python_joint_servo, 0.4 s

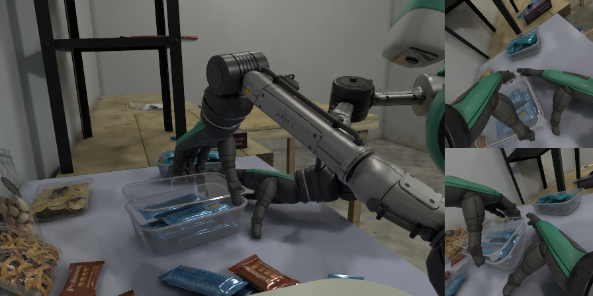R joints 122 -23 -106 84 -164 82 -10, 535 336 21, 49 76 -44, 87 -45 19, 96, tips 12 -33 111, 27 144 97, 5 139 115, -15 135 108, -38 123 83. L joints 34 78 19 116 93 -79 -6, 544 350 66, 0 0 -100, -86 51 0, 96, tips 14 23 117, 22 -118 117, 5 -117 119, -11 -118 115, -28 -109 99. Torso joints 17. Camera 255 826 282, 48 -84 -25, -87 -49 -4
right.servo_j([2.123, -0.399, -1.858, 1.463, -2.860, 1.432, -0.167])
right.gripper.move(0.096)
right.move_thumb(0.012, -0.033, 0.111)
right.move_index(0.027, 0.144, 0.097)
right.move_middle(0.005, 0.139, 0.115)
right.move_ring(-0.015, 0.135, 0.108)
right.move_little(-0.038, 0.123, 0.083)
left.servo_j([0.586, 1.369, 0.329, 2.018, 1.628, -1.374, -0.103])
left.gripper.move(0.096)
left.move_thumb(0.014, 0.023, 0.117)
left.move_index(0.022, -0.118, 0.117)
left.move_middle(0.005, -0.117, 0.119)
left.move_ring(-0.011, -0.118, 0.115)
left.move_little(-0.028, -0.109, 0.099)
torso.move(0.017)

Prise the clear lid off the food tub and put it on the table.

right.servo_j([2.122, -0.403, -1.865, 1.459, -2.863, 1.430, -0.166])
right.move_thumb(0.006, -0.029, 0.113)
right.move_middle(0.005, 0.141, 0.114)
right.move_ring(-0.015, 0.135, 0.107)
right.move_little(-0.039, 0.117, 0.091)
left.servo_j([0.590, 1.374, 0.323, 2.014, 1.632, -1.370, -0.105])
left.move_thumb(0.012, -0.030, 0.124)
left.move_index(0.021, -0.078, 0.125)
left.move_middle(0.005, -0.097, 0.122)
left.move_ring(-0.011, -0.102, 0.120)
left.move_little(-0.028, -0.108, 0.099)
